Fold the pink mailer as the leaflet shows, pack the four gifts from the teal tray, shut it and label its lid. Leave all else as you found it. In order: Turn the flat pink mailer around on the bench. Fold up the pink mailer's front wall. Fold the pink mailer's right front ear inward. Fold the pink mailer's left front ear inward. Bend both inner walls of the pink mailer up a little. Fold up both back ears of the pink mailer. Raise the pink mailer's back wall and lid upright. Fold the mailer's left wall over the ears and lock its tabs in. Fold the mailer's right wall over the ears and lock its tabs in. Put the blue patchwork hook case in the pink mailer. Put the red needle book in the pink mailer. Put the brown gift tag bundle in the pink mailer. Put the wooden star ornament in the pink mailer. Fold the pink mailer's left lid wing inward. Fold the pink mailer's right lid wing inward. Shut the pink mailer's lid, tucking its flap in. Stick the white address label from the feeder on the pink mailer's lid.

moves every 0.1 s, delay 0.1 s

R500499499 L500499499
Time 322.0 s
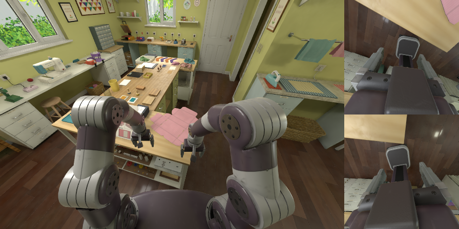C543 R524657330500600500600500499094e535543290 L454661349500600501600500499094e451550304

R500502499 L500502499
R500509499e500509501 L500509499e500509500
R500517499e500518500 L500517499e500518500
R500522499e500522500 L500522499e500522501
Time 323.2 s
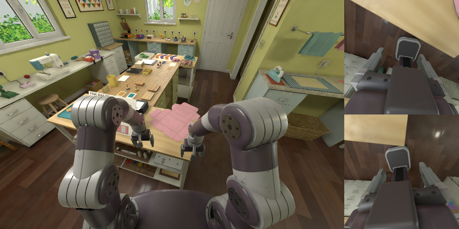C543 R524657330500600500600500499094e535542290 L454661349500600501600500499094e451549304

R500500499
R500500499
R503502505502497500500
R508505518506492500500
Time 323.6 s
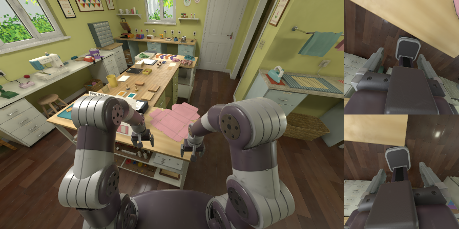C543 R524657330500600500600500500094e535543291 L454661349500600501600500499094e451550304

R514510532511487499500
R520513546516481497500
R525514556520475496500
R529515563524469494500
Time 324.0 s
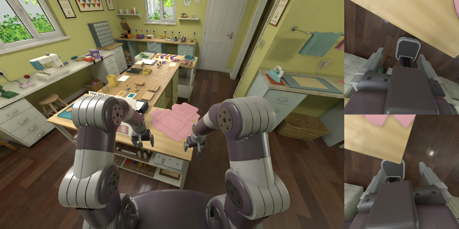C543 R531663347500598518597495524094e536546297 L454661349500600501600500499094e451550304

R531514565527465491500
R533511562529461489500
R533506556531460487500
R529504545533461486500e536534521
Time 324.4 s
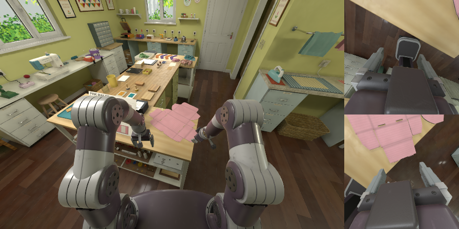C544 R544670374492585553569467564094e545557309 L454661349500600501600500499094e451550304

R525502532535463485500e539535519
R520499518535467485500e539537512 Le500502500
R515495506535471487500e538537505 Le500501502
R512491495534476489500
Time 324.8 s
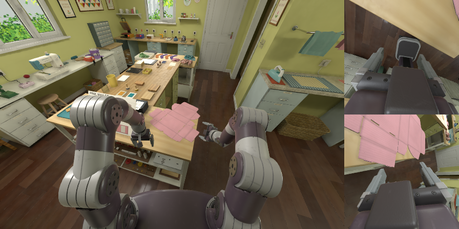C544 R554670386470554579520423561094e561571317 L454660349500600501600500499094e451549303

R510490487531482490500
R507490484527487493500
R505491485522490495500
R503492487516494497500
